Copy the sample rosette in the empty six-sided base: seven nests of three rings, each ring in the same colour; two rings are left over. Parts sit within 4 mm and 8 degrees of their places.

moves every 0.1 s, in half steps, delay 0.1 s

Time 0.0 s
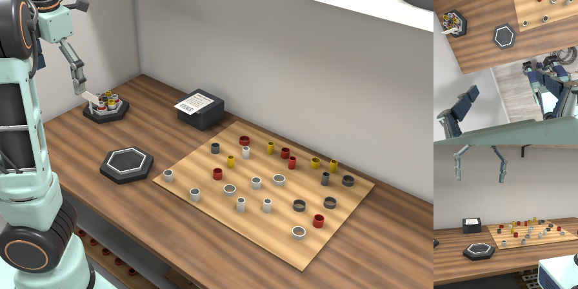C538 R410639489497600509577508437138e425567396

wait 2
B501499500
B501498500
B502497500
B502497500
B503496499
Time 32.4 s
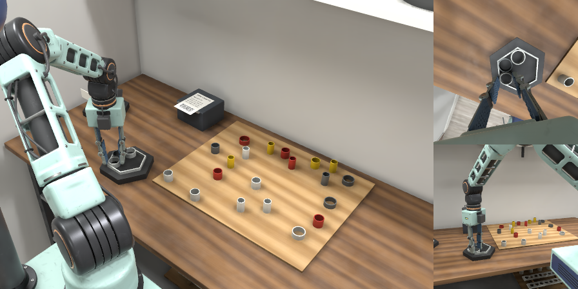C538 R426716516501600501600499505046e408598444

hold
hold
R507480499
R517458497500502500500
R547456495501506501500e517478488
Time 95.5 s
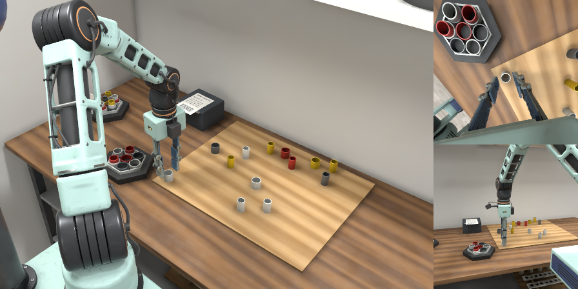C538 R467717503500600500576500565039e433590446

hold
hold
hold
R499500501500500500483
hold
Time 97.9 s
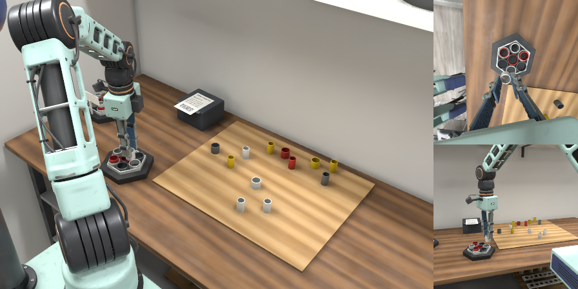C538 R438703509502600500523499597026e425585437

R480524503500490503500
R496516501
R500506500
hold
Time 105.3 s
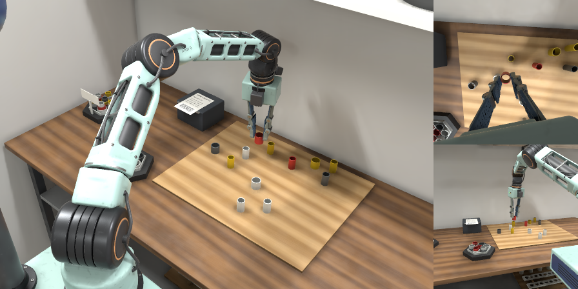C538 R526701526504600509593499463026e458608462

R394498483499510501500
R391500483499512501500
R391500483497514500500
R389500481497512500500
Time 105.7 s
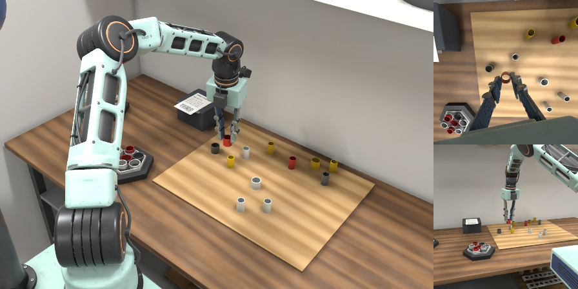C538 R503701522505600509589500455026e440600456

R389500481499512501500e425476466
R391500483499512501500e427482465
R391500483499512501500e432484464
R392500481500512500500
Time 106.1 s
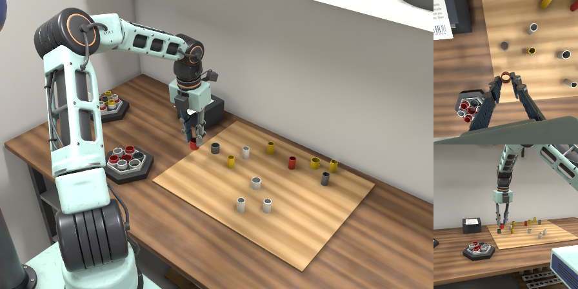C538 R479701519505600508584500447026e424595448

R395502481500510500500
R392504481499510501500
R397508483499510501500
R411512485499508501500e452504472
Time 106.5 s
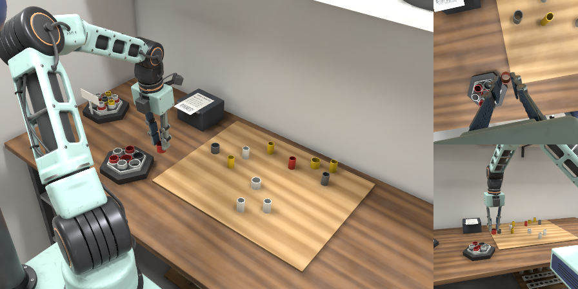C538 R456701515506599508580500440026e412592440

R425518488
R453524493499502501500
R479526496500502500500
R491518497
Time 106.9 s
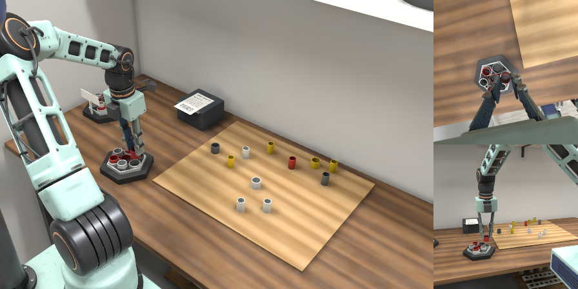C538 R442705513506600507578500437026e406594438

hold
hold
R501498501
hold
hold
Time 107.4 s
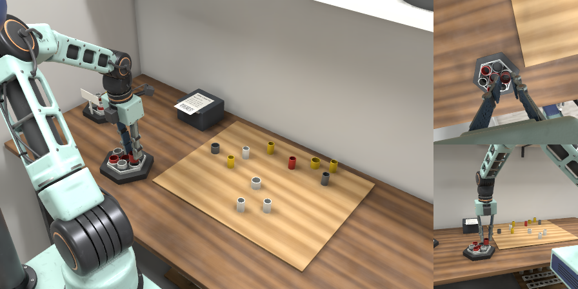C538 R442707513506600508578500437026e406594438

R500506500
R500510500
R500512500
R500510500
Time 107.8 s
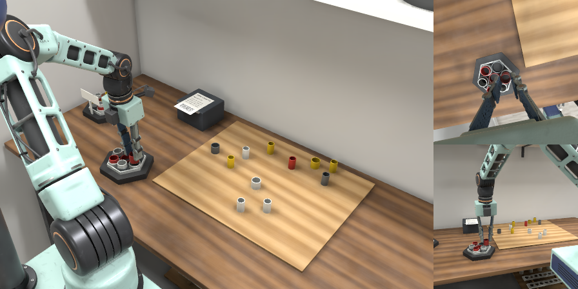C538 R442708513506600507578500437026e406595438

R500510500
R500512500
R500514500
R500514500
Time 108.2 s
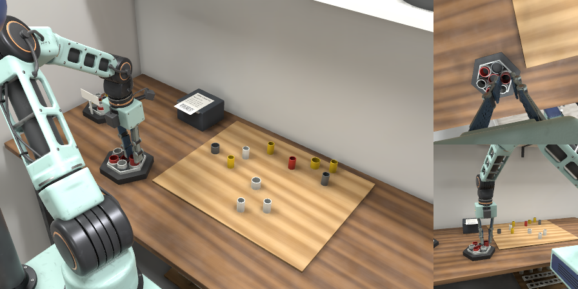C538 R442711513506600507578500437026e406596439

R500514500
R500512500
hold
hold
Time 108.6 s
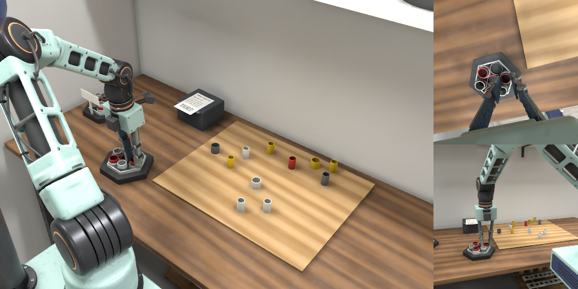C538 R442713513506600508578500437026e406597440

R499500501
hold
R500500500500500500513
hold
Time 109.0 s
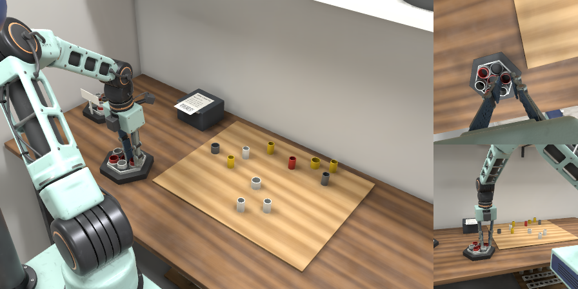C538 R442713513506600508578500437029e406597441

hold
hold
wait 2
R507482499
R520464494
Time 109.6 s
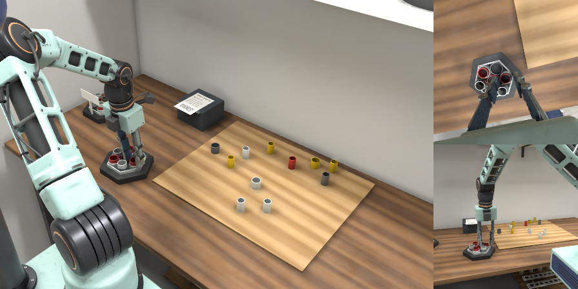C538 R442713513506600507578500437039e406596440

R552464489499500501500e523482497
R585476485
R603488483496498501500
R609492480
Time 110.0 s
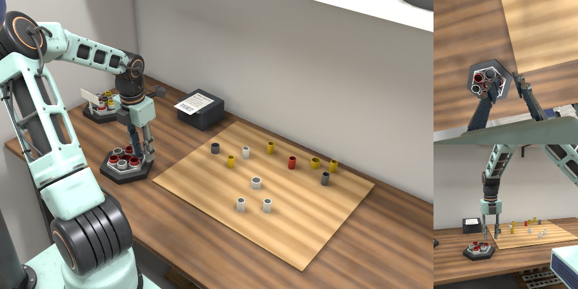C538 R455707510505600507578500437039e414592441

R606498480497498503500
R606500480e555502526
R609500480497498500500e553508529
R607500479496498501500e557510528
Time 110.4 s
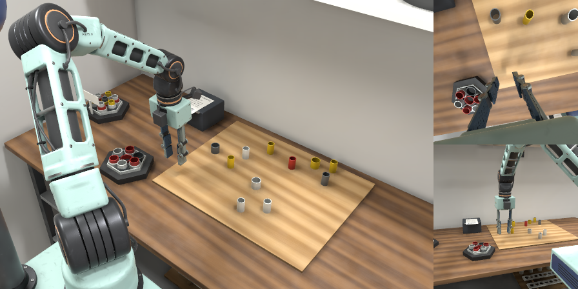C538 R478706506504600505579500438039e427592447

R606500480e563510528
R607500482497498500500e564512526
R604502482497498500500e564516526
R606504480499498501500e568522525
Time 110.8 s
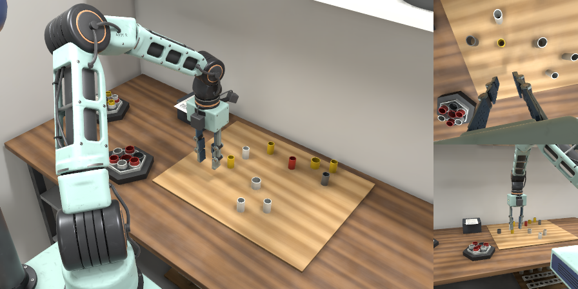C538 R502706501502600502580499440039e441595453

R603510480499498501500
R597518480
R582532485499500499500
R555540489500500500500
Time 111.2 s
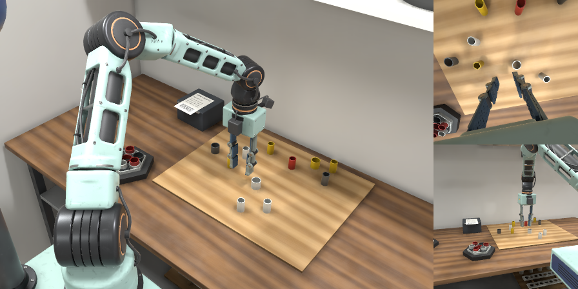C538 R524709496501600500580499440039e456601457

R530540495
R510532498
R500518500
R499506499
